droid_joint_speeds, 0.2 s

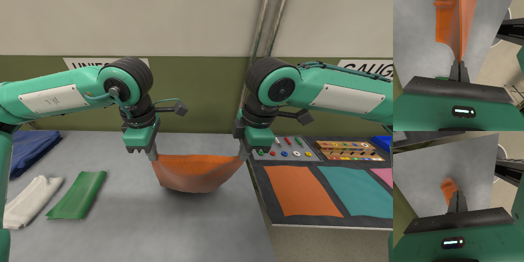R joints 105 41 -77 130 114 -100 3, 380 -133 1148, 0 1 -100, -100 1 0, 3. L joints 103 39 -75 129 -67 101 4, 380 124 1149, 0 0 -100, -100 1 0, 3. Torso joints 641. Base. Head 0 40. Camera 139 0 1441, 77 0 -64, 0 -100 0

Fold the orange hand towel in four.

[0.00, 0.00, 0.00, 0.02, 0.01, 0.00, 0.02, 1.00, 0.01, 0.00, 0.00, 0.01, 0.01, 0.00, 0.01, 1.00, 0.000, 0.000, 0.000, 0.00, 0.00, 0.00]
